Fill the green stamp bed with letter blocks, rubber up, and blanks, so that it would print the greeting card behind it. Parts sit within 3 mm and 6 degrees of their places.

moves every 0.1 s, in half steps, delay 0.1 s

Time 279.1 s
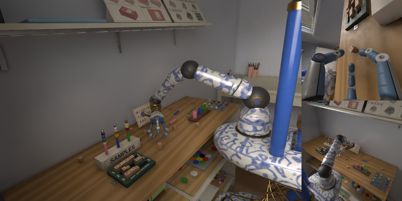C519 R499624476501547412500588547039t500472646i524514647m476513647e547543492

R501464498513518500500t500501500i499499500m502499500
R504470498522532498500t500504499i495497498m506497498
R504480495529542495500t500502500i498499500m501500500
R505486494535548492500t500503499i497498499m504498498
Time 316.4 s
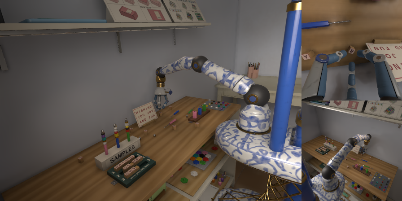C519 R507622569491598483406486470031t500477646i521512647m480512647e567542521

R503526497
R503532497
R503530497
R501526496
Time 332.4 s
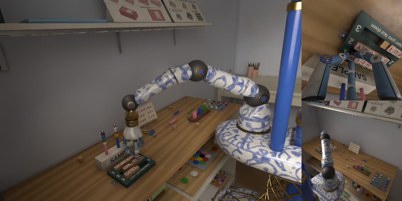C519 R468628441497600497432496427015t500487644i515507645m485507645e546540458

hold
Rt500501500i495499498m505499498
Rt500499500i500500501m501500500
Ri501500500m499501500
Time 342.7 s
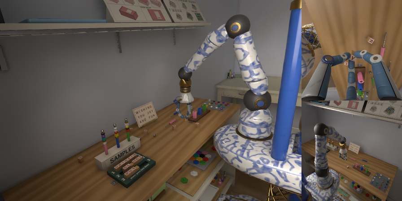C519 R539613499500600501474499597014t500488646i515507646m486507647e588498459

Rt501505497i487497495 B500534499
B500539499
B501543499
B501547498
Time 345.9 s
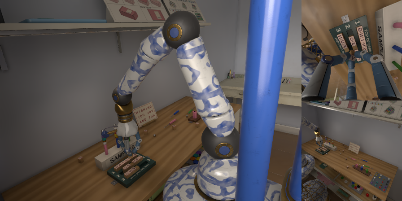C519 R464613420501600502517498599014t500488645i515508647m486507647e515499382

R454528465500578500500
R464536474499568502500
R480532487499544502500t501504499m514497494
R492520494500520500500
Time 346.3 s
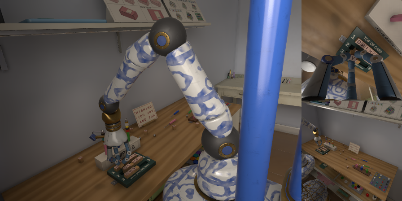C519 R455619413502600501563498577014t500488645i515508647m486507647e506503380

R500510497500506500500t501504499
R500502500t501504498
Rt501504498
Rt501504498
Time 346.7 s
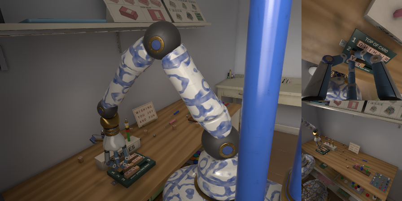C519 R455621413502600501567498574014t500488646i515508647m486508647e505503380

Rt501504498
Rt501504498
Rt501503498
Rt501503498
Rt501504498
Rt501504498
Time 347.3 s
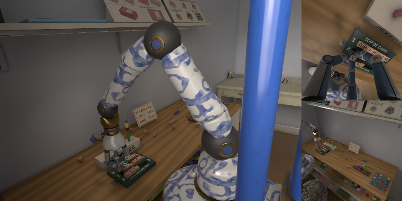C519 R455621413502600501567498574014t500488645i515508647m486508647e505503380

Rt501504498
R502502501t501504498m514496493
R502506501t501504498
R503508503501500498500t501503498
R503510503t501503499
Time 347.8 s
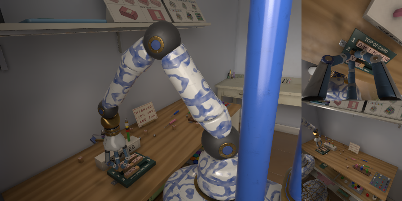C519 R455622413502600501567498574014t500488645i515508647m487507647e504504380

R503510503501502498500t501503499
R503510503501502498500t501504499
R503510503503502497500t501504498
R503510503t501504498i486497494
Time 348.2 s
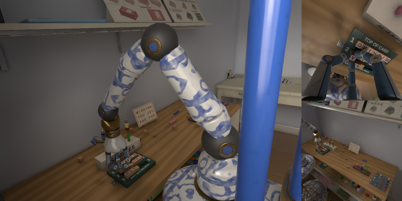C519 R456624414504600502568496573014t500488646i515508647m487507647e503505380

R503510503t501504498
R503510503t501504498
R502510501t501503498
R500510500t501503498
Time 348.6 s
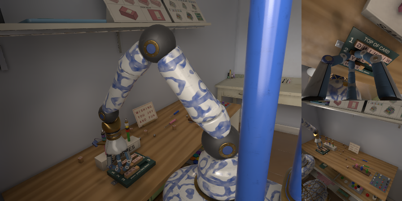C519 R456626414504600503568495573014t500488645i515508647m487507647e501505380

R500510500t501503498
R500508500t501504499
Rt501504499
Rt501504499
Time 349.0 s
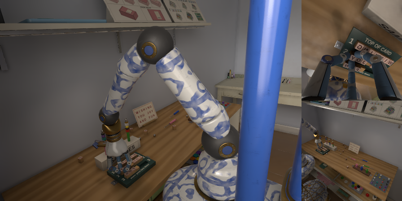C519 R456628414504600502568495573014t500488646i515508647m487507647e500506380

Rt501504498
Rt501504498
Rt501504498
Rt501503498
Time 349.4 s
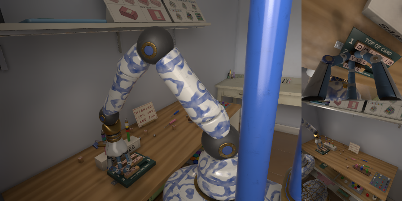C519 R456628414504600503568495573014t500488646i515508647m487507647e500506380

Rt501503498i490497495m511497495
Rt500501500i496499499m504499499
Rt500499500i501500500m499500500
Ri501501500m499501500
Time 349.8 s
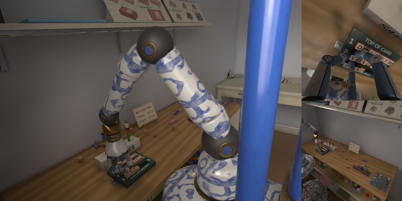C519 R456628414504600503568495573016t500487646i516508647m486508647e500506380

Rt500498500i501501500m499501500
Rt500497500i502502500m498502500
Rt500494501i504503500m496503500
Rt500494500i505504499m495503499
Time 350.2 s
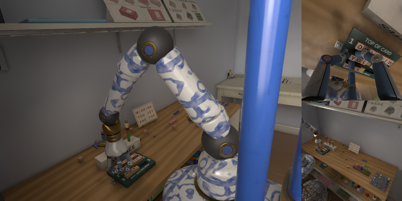C519 R456628414504600503568495573020t500484646i518509647m484509647e500506380

Ri505504500m495503500
Rt500497500m495503500
R502500501i504503501
R502496501
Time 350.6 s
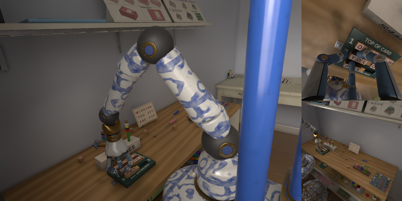C519 R456627414504600503568495573027t500479646i519512646m482511645e500506380

R500490500i504502501m496502501
R500482500
R500474500t500498500i505501501m496501501
R500472500500498500500i499499500m500500501
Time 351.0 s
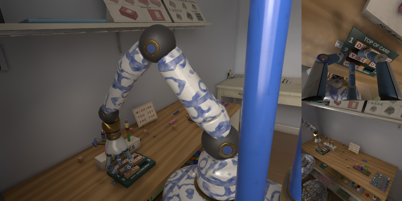C519 R456624414504600503568495573033t500478646i523514646m479513646e503505380

R499466502500492500500i498498500m501499500
R493438505500474500500i497498500
R482406509500454500500
R464390520499438502500
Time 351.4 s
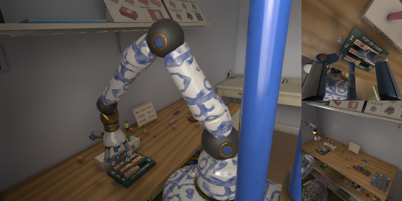C519 R454611415503600503554496584032t500477646i521512647m479512646e510501380

R444394532499430502500
R421410544500426500500
R405430552500426500500
R391456559497426500500
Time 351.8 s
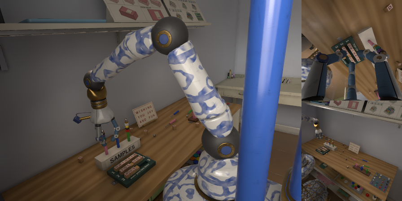C519 R440592423501600504506496600031t500477646i521512647m479512646e507503384

R386482562497426500500
R385512564499426502500
R387536561499426502500
R398564557499426502500
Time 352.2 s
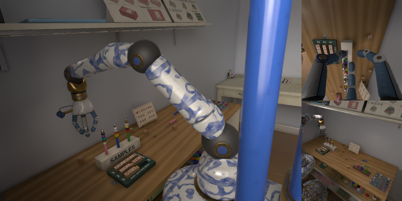C519 R416592436500600502455499589031t500477646i521512647m479512646e487519396

R411588549499426502500
R431608537499428502500
R453614526499432502500
R473594514500448503500
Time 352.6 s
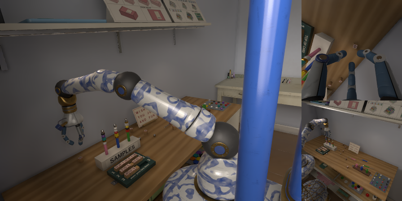C519 R402612444500600500417500556031t500477646i521512647m479512646e474542407

R488564506500466503500
R496530502500482503500
R499510502
R500502500500500500500
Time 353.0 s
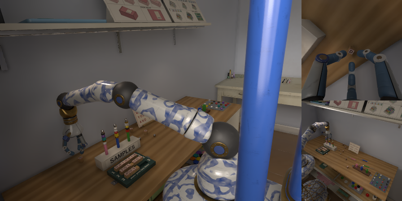C519 R401621445499600500409499541031t500477646i521512647m479512646e473546408

hold
R500500500
hold
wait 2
R502506501
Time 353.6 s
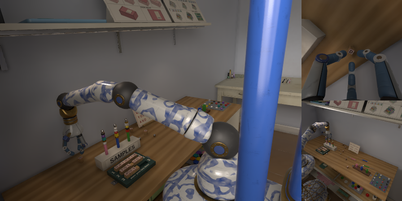C519 R401621445499600500409500542031t500477646i521512647m479512646e473546408

R504516501
R506526502
R506530502
R504530501
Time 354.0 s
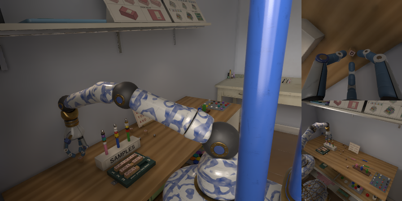C519 R402625446500600500409500542031t500477646i521512647m479512646e473547409

R503526500501500498500
R500520500
R500514500
R500506500
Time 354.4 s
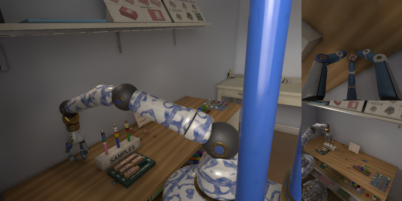C519 R402630446500600500409500542031t500477646i521512647m479512646e472548409

hold
R500500500
Rt500505500i495497500m504497500
Rt500510500i490494500m509495500
Rt500511500i490494500m510494500
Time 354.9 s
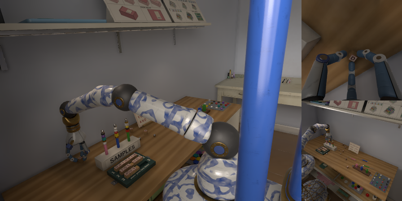C519 R402630446500600500409500542023t500481646i517510647m482510647e472548409

Rt500502500i497498499m503498499
Rt500501498i494497496m506497496
Rt500504496i490495493m510495493
hold
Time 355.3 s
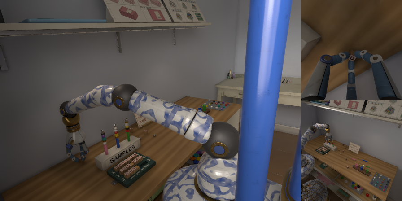C519 R402630446500600500409500542015t500485645i515506646m485507646e472548409

Ri490497495
Rm509497496
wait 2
R500490500
R500478500
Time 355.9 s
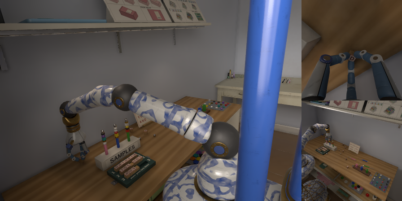C519 R402630446500600500409500542015t500486644i514506646m485506645e472548409

R501454498500496500500m510497496
R504428498500488500500
R514402496499478502500
R523384493499470502500t500503499
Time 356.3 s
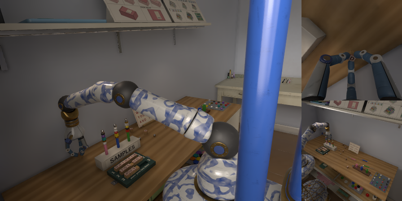C519 R402619445500600500407500537015t500486644i514506646m485507646e475542408

R537380489500466500500
R553384486500464500500
R569394481500464500500e563408473
R584404478500464500500
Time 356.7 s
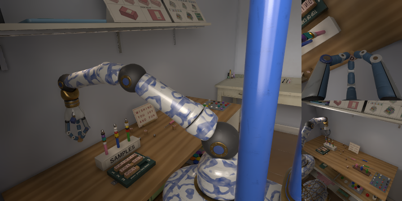C519 R411595443498600500401498513015t500486645i514506646m485507646e486524404

R597422473498464499500
R608438471498464499500
R618460469498464499500m510498495
R622482467498464499500
